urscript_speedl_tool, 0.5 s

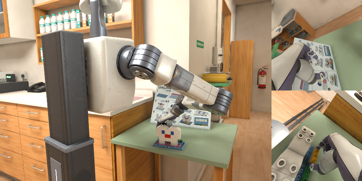R 149 413 1097, -5 99 -13, -91 0 41, 27, tips 14 17 124, 14 73 125, 6 45 62, -10 43 55, -22 42 51. L 258 164 1341, 0 100 0, -98 0 19, 28, tips 16 -17 124, 15 -77 125, 6 -43 74, -10 -40 66, -21 -40 59. Base. Camera 447, 0 14 99, 100 3 0

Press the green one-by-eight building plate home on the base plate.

speedl(in_tool([-0.007, -0.001, 0.029, 0.00, 0.00, 0.00]), a=5) # right
rq_move(222) # right
set_thumb([0.000, 0.000, 0.000]) # right
set_index([0.000, 0.000, 0.000]) # right
set_middle([0.000, 0.000, 0.000]) # right
set_ring([0.000, 0.000, 0.000]) # right
set_little([0.000, 0.000, 0.000]) # right
speedl(in_tool([0.000, 0.000, 0.000, 0.00, 0.00, 0.00]), a=5) # left
rq_move(181) # left
set_thumb([0.000, 0.000, 0.000]) # left
set_index([0.000, 0.000, 0.000]) # left
set_middle([0.000, 0.000, 0.000]) # left
set_ring([0.000, 0.000, 0.000]) # left
set_little([0.000, 0.000, 0.000]) # left
set_base([0.000, 0.000, 0.000])
